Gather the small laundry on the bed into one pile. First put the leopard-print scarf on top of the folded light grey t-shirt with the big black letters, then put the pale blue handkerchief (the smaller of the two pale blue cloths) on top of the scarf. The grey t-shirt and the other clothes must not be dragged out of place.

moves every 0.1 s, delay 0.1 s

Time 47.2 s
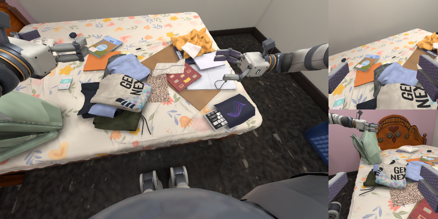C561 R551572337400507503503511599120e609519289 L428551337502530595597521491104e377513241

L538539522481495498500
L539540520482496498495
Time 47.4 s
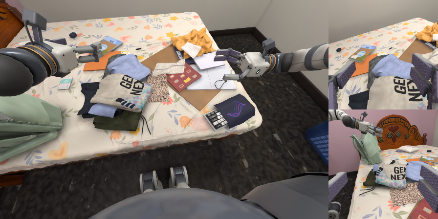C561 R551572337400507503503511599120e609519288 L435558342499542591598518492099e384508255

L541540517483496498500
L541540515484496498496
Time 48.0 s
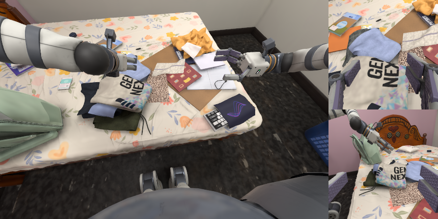C561 R551572337400507503503511599120e609519288 L462585351495571570599511497081e411510283

L544540501486497496500
L544540499486497496500
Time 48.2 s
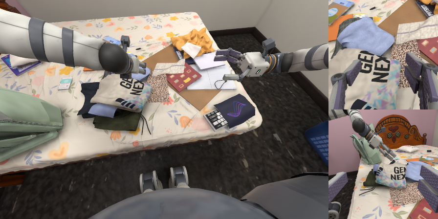C561 R551572337400507503503511599120e609519289 L471593351495578563600508498080e419514288

L544540496486497496500
L544539493487497496500
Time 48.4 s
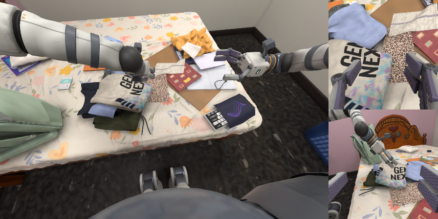C561 R551572337400507503503511599120e609519289 L478599351495582557600507500080e428519292

L543538491487498496500
L541536489487498496500
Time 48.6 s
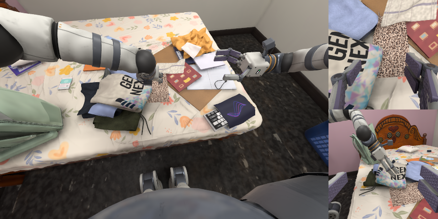C561 R551572337400507503503511599120e609519288 L486607349496587549600504501080e436524294

L534530489489498496500
L527523490492499496500
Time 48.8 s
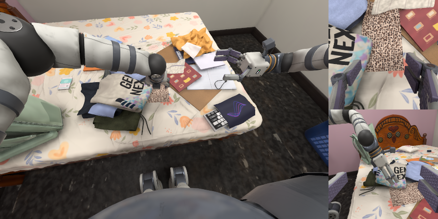C561 R551572337400507503503511599120e609519289 L494614346497591541600502503080e443530295

L516513494495499497500
L507506497
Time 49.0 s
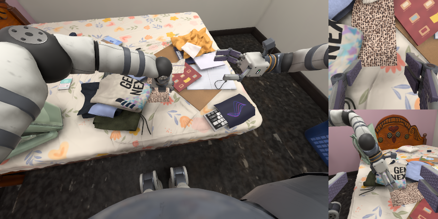C561 R551572337400507503503511599120e609519288 L498617345498593537600501503080e446533295

hold
hold
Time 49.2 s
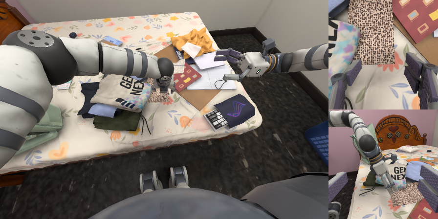C561 R551572337400507503503511599120e609519289 L498617345499593537600500504080e446533295

hold
hold
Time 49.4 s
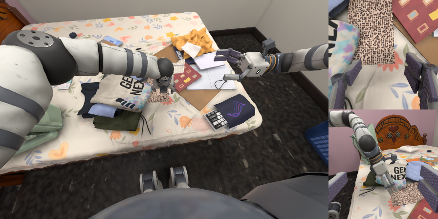C561 R551572337400507503503511599120e609519289 L498617345499593537600500503080e446533295

L500502502
L501514508501500499500
L502527515501499498500
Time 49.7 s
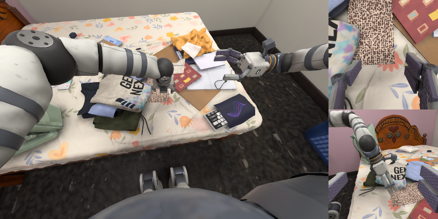C561 R551572337400507503503511599120e609519289 L498619346499593537600499504080e447535295

L502537519500498497500
L503539521501498496500
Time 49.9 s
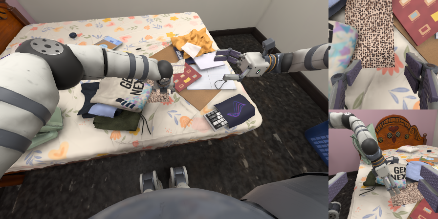C561 R551572337400507503503511599120e609519289 L498627350500593537600498505080e450541294

L503535518
L502528514502499498500
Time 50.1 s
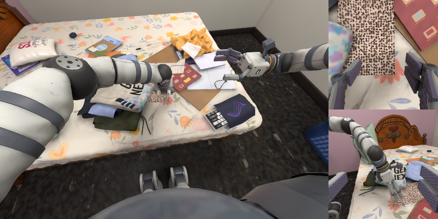C561 R551572337400507503503511599120e609519288 L499633353502593537600496506080e455548291

L501523511
L500519509
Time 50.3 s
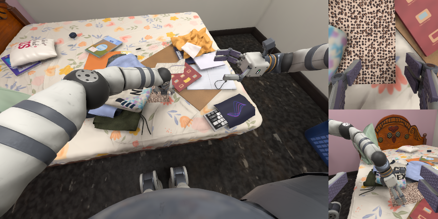C561 R551572337400507503503511599120e609519288 L499639356503593537600495507080e459553289

L500511505
L500505502
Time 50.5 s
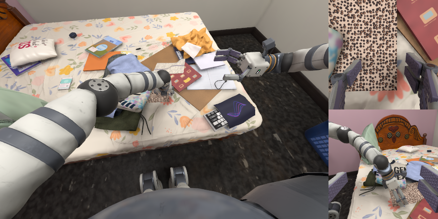C561 R551572337400507503503511599120e609519289 L499642357503593538600494507080e463556287

L500501501
L500501501500500500500
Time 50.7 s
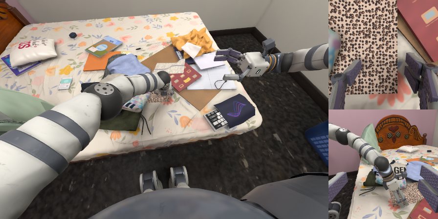C561 R551572337400507503503511599120e609519289 L499642357503592538600494507080e463556287

hold
L500500500
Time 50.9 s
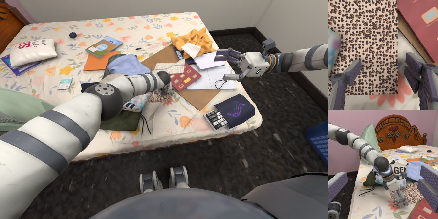C561 R551572337400507503503511599120e609519289 L499642357503593538600494506080e464557287

hold
hold
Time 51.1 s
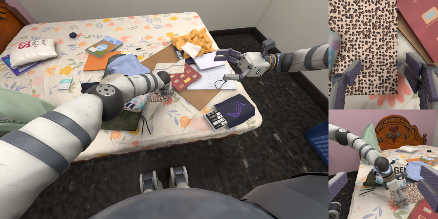C561 R551572337400507503503511599120e609519289 L499642357503593538600494507080e463557287

L500504500
L500507500
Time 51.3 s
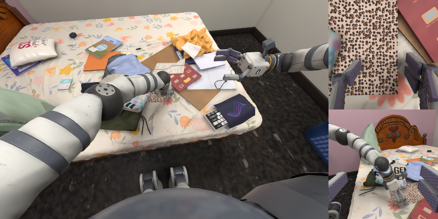C561 R551572337400507503503511599120e609519289 L499642357503593538600495506080e464557286

L501506499
L501504499
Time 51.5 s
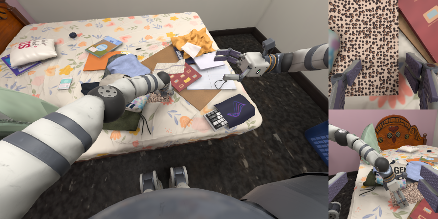C561 R551572337400507503503511599120e609519289 L499643357502592538600495507080e465558286

hold
hold
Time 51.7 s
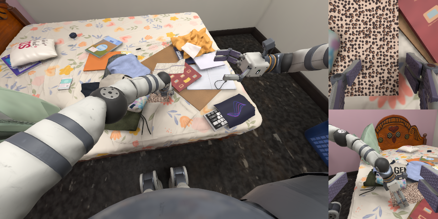C561 R551572337400507503503511599120e609519289 L499643358502592538600496507081e466558286

L501504499500500499489
L501505499500500499479
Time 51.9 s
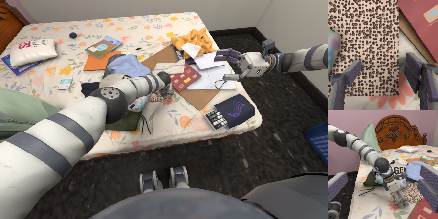C561 R551572337400507503503511599120e609519289 L499643358501592538600496507080e466558286

L500504499
L499504498500500498469
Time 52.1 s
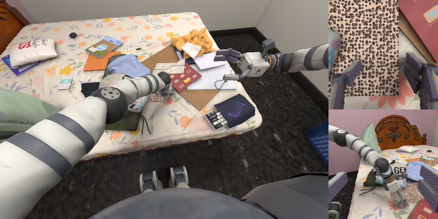C561 R551572337400507503503511599120e609519289 L499643358501592538600496507081e466558286

L498503498
L494504498499500498472
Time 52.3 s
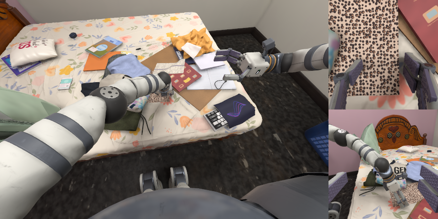C561 R551572337400507503503511599120e609519289 L500642357503592539600494506052e464557287

L491505498
L491505498500500500490
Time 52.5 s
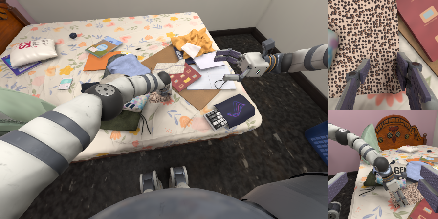C561 R551572337400507503503511599120e609519289 L499642357505592538599492506041e460556288

L492505498500500500490
L491505498500500500490
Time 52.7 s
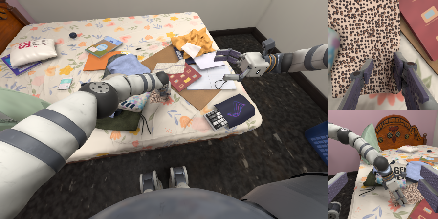C561 R551572337400507503503511599120e609519289 L499642357506592539599491506032e458555289

L492504498499500500490
L492504498499500499490
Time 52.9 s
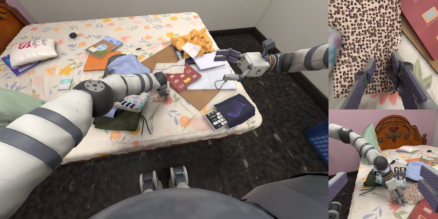C561 R551572337400507503503511599120e609519289 L498642356507592539599490506024e456555289

L492504498500500497490
L492504499500500497491
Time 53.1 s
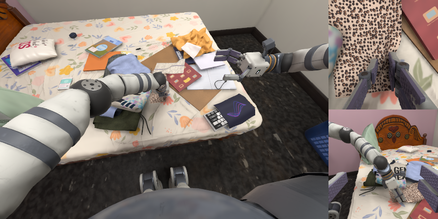C561 R551572337400507503503511599120e609519289 L497642356509592538599487506015e454555289

L493504499500500498493
L493503499500500500495
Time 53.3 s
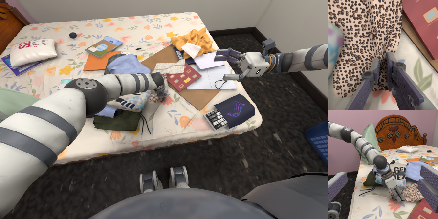C561 R551572337400507503503511599120e609519289 L496642356512591539599484506007e451555290

L494503499
L495503499
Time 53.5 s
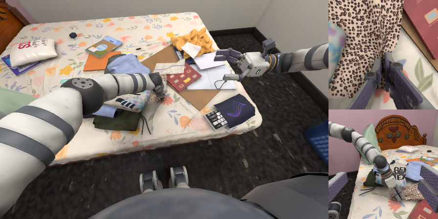C561 R551572337400507503503511599120e609519289 L495642356513591539598484506003e450554290

hold
L497503499
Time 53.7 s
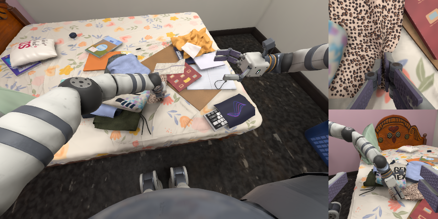C561 R551572337400507503503511599120e609519289 L495642356512591539599484506003e450554290

L498503499499500501490
hold
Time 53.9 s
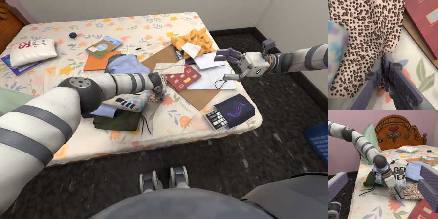C561 R551572337400507503503511599120e609519289 L495642356512591539599484506003e450554290

hold
hold
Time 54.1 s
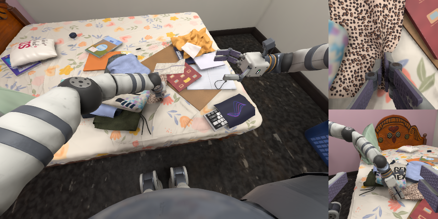C561 R551572337400507503503511599120e609519289 L495642356512591539599484506003e450554290

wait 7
L498495499500498501500
L497485499500496501500
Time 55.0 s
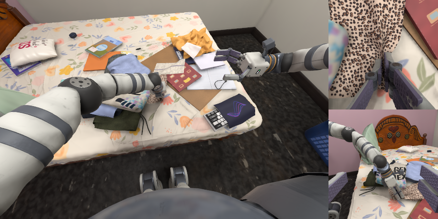C561 R551572337400507503503511599120e609519289 L495642356512591539599484506003e449554290

L496467501499494500500
L495453502499491500500
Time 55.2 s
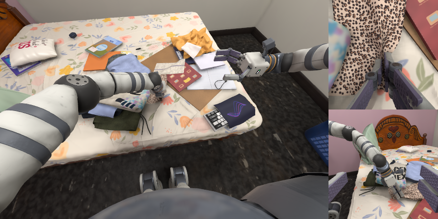C561 R551571337400507503503511599120e609519288 L494636356510591539598485511003e447549292

L494444503499490500500
L494443502499489500500
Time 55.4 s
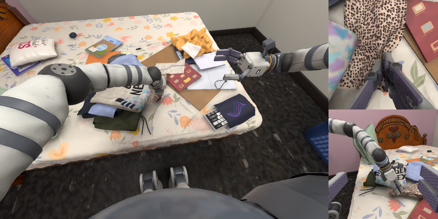C561 R551571337400507503503511599120e609519289 L493628356508591540598485516003e443541294

L493442503498489500500
L493442502498489500500
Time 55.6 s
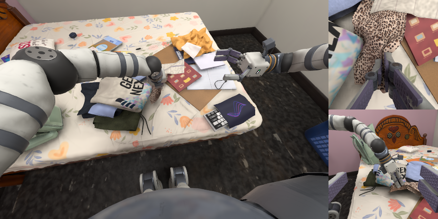C561 R551572337400507503503511599120e609519289 L492616356505591540596484523003e440534294

L492443503499489500500
L490443503499488500500
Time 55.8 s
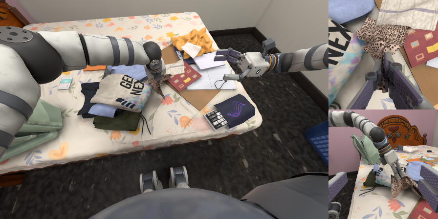C561 R551572337400507503503511599120e609519289 L490604357502592540594484530003e439527295

L485445503499488499500
L479447504499487499500
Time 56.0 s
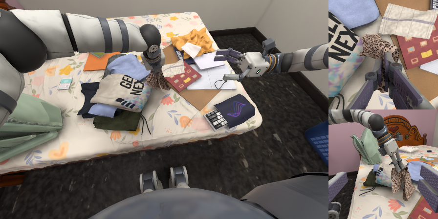C561 R551572337400507503503511599120e609519289 L487590358499592540590484540003e437520294

L470452505499486500500
L462458505499486500500
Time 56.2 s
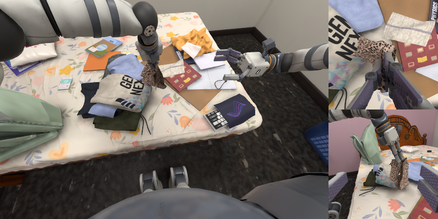C561 R551572337400507503503511599120e609519289 L481580359496592539586483548003e434515293

L454468505499486500500
L448476506499486500500
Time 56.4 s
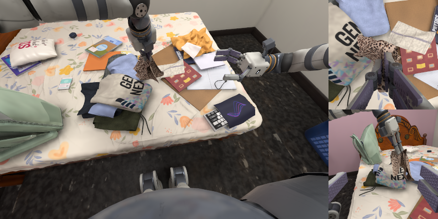C561 R551572337400507503503511599120e609519289 L473573359492592538581483556003e429511291

L445485506499487500500
L442490506499488500500
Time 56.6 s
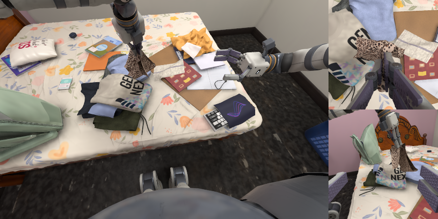C561 R551572337400507503503511599120e609519289 L465571360490592537577483562003e424509289

L441493506500489500500
L443495505500489500500
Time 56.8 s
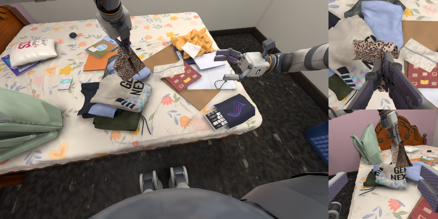C561 R551572337400507503503511599120e609519289 L450569362487592536570483569003e418509287

L446496505500489500500
L449496505499490500500
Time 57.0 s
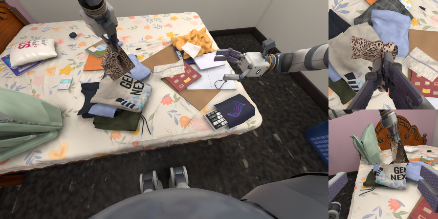C561 R551572337400507503503511599120e609519289 L441568362485593535566483573003e414509285

L460497504499492500500
L471498502500494501500
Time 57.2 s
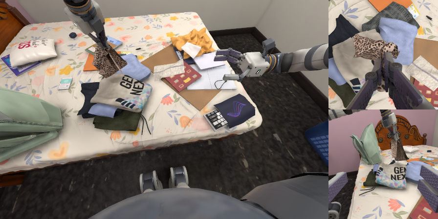C561 R551572337400507503503511599120e609519289 L430567364483593533561483578003e411510283

L484499501
hold
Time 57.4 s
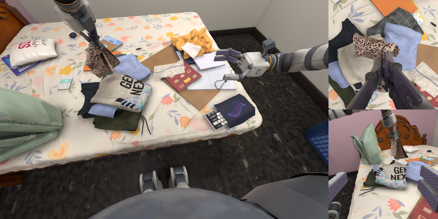C561 R551572337400507503503511599120e609519289 L426567364482593533559484579003e410510283

hold
hold
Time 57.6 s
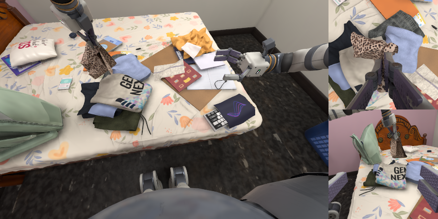C561 R551572337400507503503511599120e609519289 L426567364481593533559484579003e410510283

hold
hold
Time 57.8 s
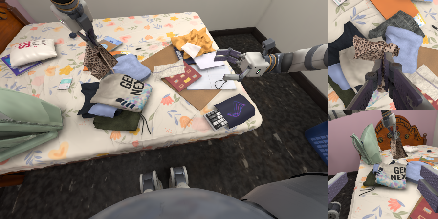C561 R551572337400507503503511599120e609519289 L426567364481593533559484579003e410510283

hold
hold
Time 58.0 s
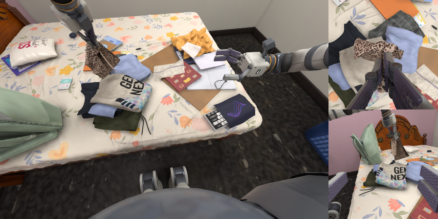C561 R551572337400507503503511599120e609519289 L426567364481593533559484579003e410510283

hold
hold
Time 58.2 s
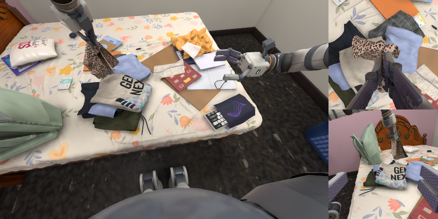C561 R551572337400507503503511599120e609519289 L426567364481593533559484579003e410510283

hold
hold
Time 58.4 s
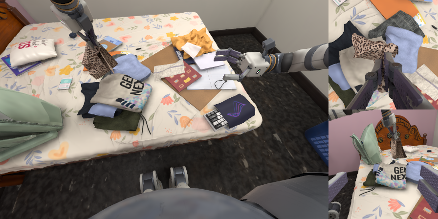C561 R551572337400507503503511599120e609519289 L426567364481593533559484579003e410510283

hold
hold
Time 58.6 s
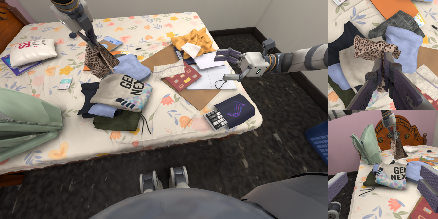C561 R551572337400507503503511599120e609519289 L426567364481593533559484579003e410510283

hold
hold
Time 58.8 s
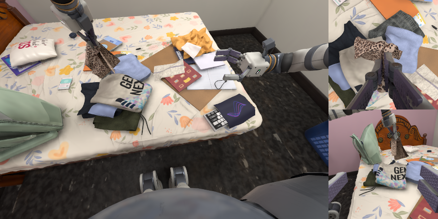C561 R551572337400507503503511599120e609519289 L426567364481593533559484579003e410510283

hold
hold
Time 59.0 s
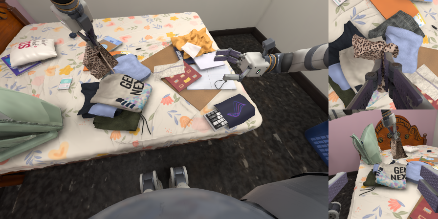C561 R551572337400507503503511599120e609519289 L426567364481593533559484579003e410510283

hold
hold
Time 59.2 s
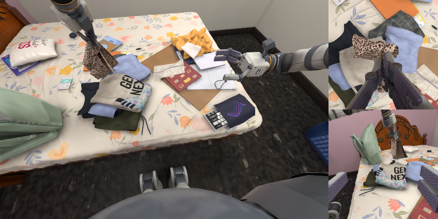C561 R551572337400507503503511599120e609519289 L426567364481593533559484579003e410510283

hold
hold
